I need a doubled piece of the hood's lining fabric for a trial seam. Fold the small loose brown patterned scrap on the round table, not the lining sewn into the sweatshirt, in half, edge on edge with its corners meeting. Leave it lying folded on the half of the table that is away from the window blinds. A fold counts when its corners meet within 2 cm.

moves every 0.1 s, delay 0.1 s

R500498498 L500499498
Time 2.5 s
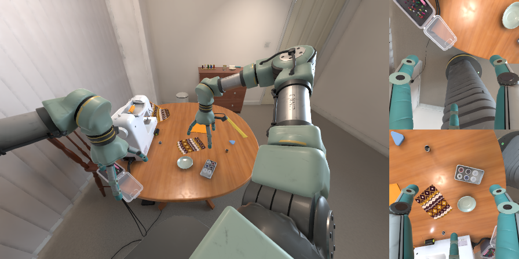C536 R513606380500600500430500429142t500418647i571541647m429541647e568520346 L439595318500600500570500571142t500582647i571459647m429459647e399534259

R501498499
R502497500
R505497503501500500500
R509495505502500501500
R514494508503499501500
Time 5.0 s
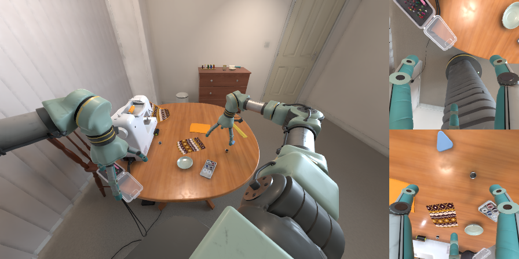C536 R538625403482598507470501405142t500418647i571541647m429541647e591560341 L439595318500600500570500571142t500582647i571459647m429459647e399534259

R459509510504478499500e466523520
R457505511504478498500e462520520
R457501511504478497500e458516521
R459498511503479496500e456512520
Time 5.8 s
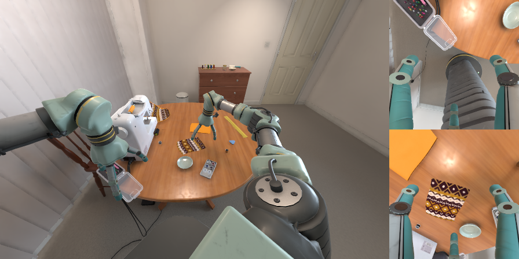C536 R512628411486599503518506402142t500418647i571541647m429541647e567571354 L439595317500600500570500571142t500582647i571459647m429459647e399534259

R471482505499488493500
R474481504500490493500
R478480503500491494500
R481481502500493495500
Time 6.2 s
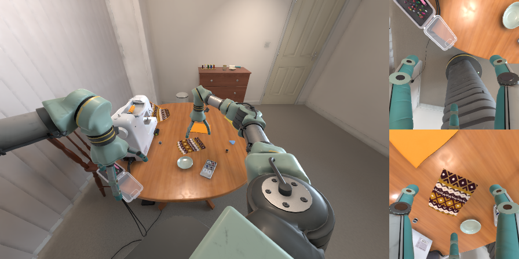C536 R504624414493600500530502405142t500418647i571541647m429541647e552568358 L439595317500600500570500571142t500582647i571459647m429459647e399534259

R485482501500494496500
R488485500500496497500
R492488500500497497500
R495492499
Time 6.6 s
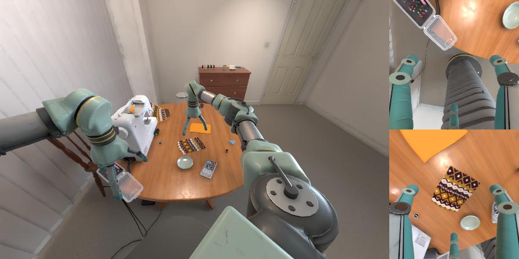C536 R498618415499600500538500407142t500418647i571541647m429541647e544564360 L439595317500600500570500571142t500582647i571459647m429459647e399534259

hold
hold
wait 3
R500497497
hold
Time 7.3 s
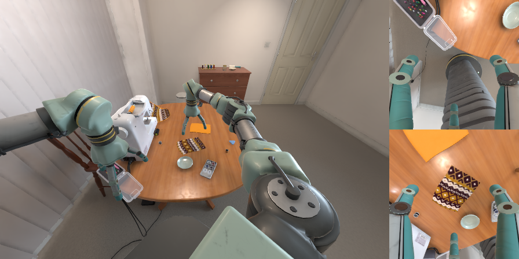C536 R497617415500600500539500408142t500418647i571541647m429541647e542563360 L439595317500600500570500571142t500582647i571459647m429459647e399534259

R501496497
R501497497
hold
hold
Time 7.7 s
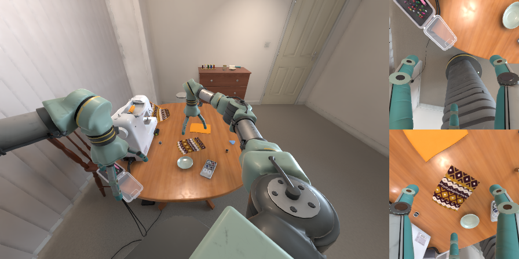C536 R497616415500600500539500408142t500418647i571541647m429541647e542563360 L439595317500600500570500571142t500582647i571459647m429459647e399534259

hold
Rt500487493i497498500m503498500
Rt500475484i484491505m516491505
Rt500474482i479488506m521488506
Rt500481485i479488504m521488504
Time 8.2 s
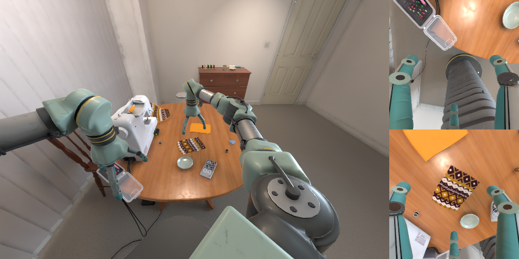C536 R497616415500600500539500408142t500402637i563537649m437537649e542563360 L439595317500600500570500571142t500582647i571459647m429459647e399534259

Ri479488502m521488502
Ri479488500m521488500
Ri480489498m520489498
Ri484491497m516491497
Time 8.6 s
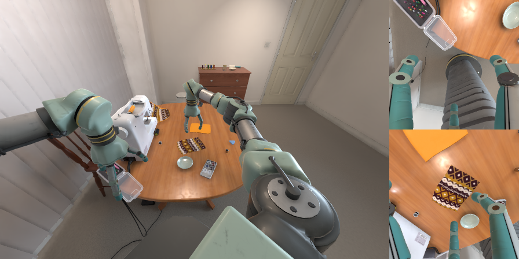C536 R497616415500600500539500408117t500388626i538522652m462522652e542563360 L439595317500600500570500571142t500582647i571459647m429459647e399534259

Ri489494497m511494497
Ri492495496m508495496
hold
hold
